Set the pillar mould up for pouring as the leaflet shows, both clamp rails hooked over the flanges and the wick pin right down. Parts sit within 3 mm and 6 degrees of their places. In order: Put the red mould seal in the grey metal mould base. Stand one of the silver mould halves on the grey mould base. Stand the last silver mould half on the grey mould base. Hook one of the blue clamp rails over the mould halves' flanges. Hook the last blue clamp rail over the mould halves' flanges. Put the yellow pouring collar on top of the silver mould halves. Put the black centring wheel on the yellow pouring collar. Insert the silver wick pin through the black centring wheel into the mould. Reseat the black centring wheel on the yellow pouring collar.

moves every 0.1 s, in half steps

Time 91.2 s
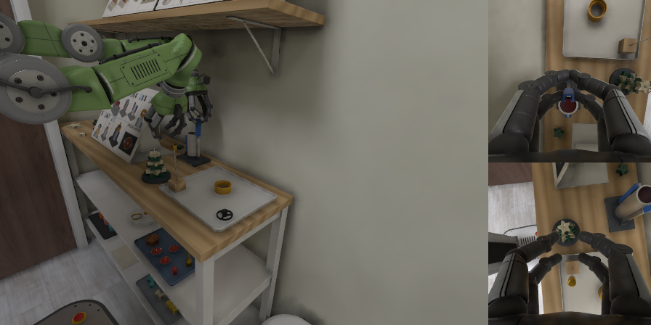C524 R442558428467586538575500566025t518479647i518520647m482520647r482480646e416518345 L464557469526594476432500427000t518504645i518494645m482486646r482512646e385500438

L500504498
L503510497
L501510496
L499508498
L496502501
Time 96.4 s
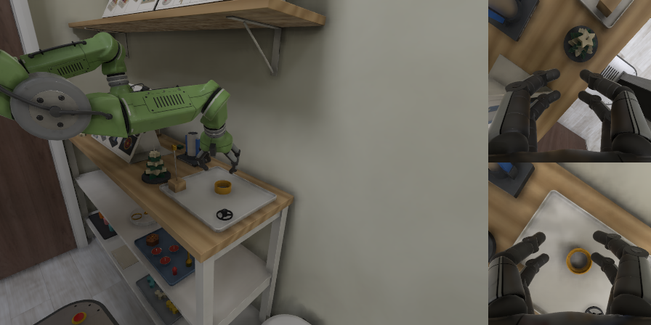C524 R487583426507588547599500484067t518459647i518541647m482541647r482459647e422525348 L411567445521598498491500400027t518521647i518479647m482479647r482522647e337521402

R521526476500516500500 L461564482500480508500
R509526490 L474552487501484504500
R501516496500502498500 L485530492
R499504498
L497500497500500500500
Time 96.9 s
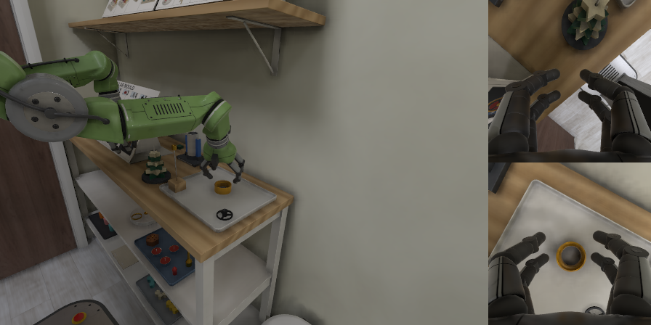C524 R490588423511588546597500477067t518459647i518541647m482541647r482459647e422525347 L404578443518598501502500400027t518521647i518479647m482479647r482522647e331524398

hold
hold
hold
R500500500 L500498498
L500498498
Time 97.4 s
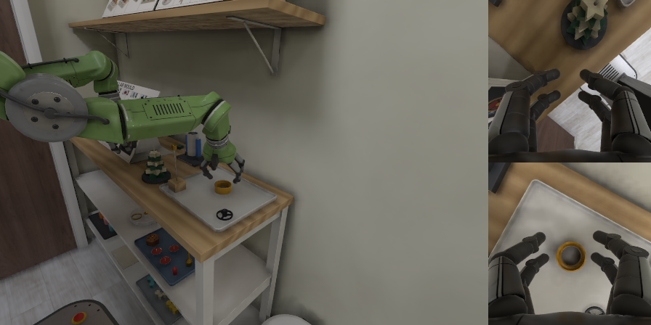C524 R490589423511588546597500477067t518459647i518541647m482541647r482459647e422525347 L404578443517598500502500400027t518521647i518479647m482479647r482522647e331524398

hold
R499498498
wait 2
R500512498
R500524498500502500500 L500500500
R499526498
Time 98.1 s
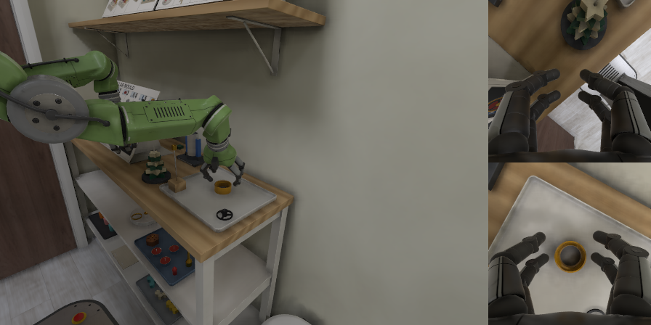C524 R490591423511588546597500476067t518459647i518541647m482541647r482459647e422526347 L405578443517598500502500400027t518521647i518479647m482479647r482522647e331524398

R499522498
R499516498
R499508498
R498504500
hold
